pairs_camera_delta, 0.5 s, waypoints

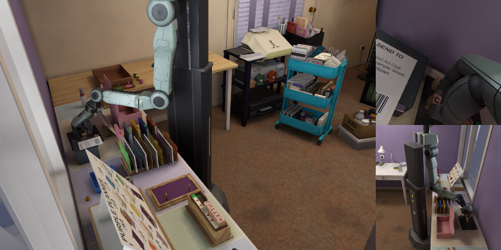R -566 71 1537, 4 85 53, -96 19 -23, 8, tips 20 37 148, 21 75 150, 8 53 79, -14 50 71. Base. Camera 888, -4 -85 -52

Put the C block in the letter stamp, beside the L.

position x=+10 y=-61 z=-54 rotation rx=+4.3 ry=-9.7 rz=-2.8 grip=-8 thumb thumb_x=+2 thumb_y=+15 thumb_z=-4 index index_x=+2 index_y=-15 index_z=-5 middle middle_x=+0 middle_y=+0 middle_z=-2 ring ring_x=+0 ring_y=+1 ring_z=-3
